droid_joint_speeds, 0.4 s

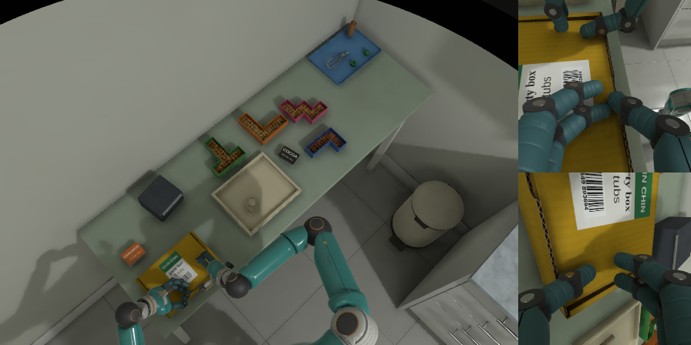R joints 72 47 -65 122 32 -90 85, 506 -94 101, 65 2 -76, 76 0 65, 17, tips 0 -17 145, 12 17 147, -12 17 147. L joints 53 25 -18 88 80 -90 35, 484 13 97, -11 -74 -67, -99 15 0, 0, tips 0 12 146, 12 -10 147, -12 -1 143. Torso joints 462. Base. Camera 162 94 1714, 26 -31 -91, -68 -73 5

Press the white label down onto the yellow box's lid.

[0.00, 0.00, 0.00, -0.01, 0.00, 0.01, 0.00, 0.73, 0.000, 0.000, 0.000, 0.000, 0.000, 0.000, 0.000, 0.000, 0.000, 0.12, -0.04, -0.01, -0.26, 0.00, 0.02, -0.13, 0.96, 0.000, 0.000, 0.000, 0.000, 0.000, 0.000, 0.000, -0.020, 0.007, 0.000, 0.000, 0.000, 0.000]
